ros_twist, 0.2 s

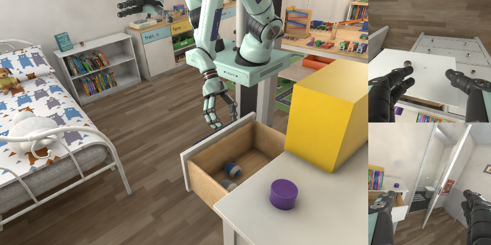R 562 74 523, 61 79 -7, 77 -57 29, 152, tips 0 -92 177, 15 90 178, -15 90 178. L 453 369 125, 17 60 -78, -97 -3 -24, 75, tips 0 49 177, 15 -48 178, -15 -48 178. Camera 1003 950 681, -43 -70 -56, -80 59 -12

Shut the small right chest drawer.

right_twist: {linear: {x: 0.000, y: 0.000, z: 0.000}, angular: {x: 0.00, y: 0.00, z: 0.00}}
right_gripper: {position: 0.152}
right_thumb: {thumb_x: 0.000, thumb_y: 0.000, thumb_z: 0.000}
right_index: {index_x: 0.000, index_y: 0.000, index_z: 0.000}
right_middle: {middle_x: 0.000, middle_y: 0.000, middle_z: 0.000}
left_twist: {linear: {x: -0.053, y: 0.065, z: -0.126}, angular: {x: -0.21, y: -0.09, z: -0.03}}
left_gripper: {position: 0.075}
left_thumb: {thumb_x: 0.000, thumb_y: 0.000, thumb_z: 0.000}
left_index: {index_x: 0.000, index_y: 0.000, index_z: 0.000}
left_middle: {middle_x: 0.000, middle_y: 0.000, middle_z: 0.000}
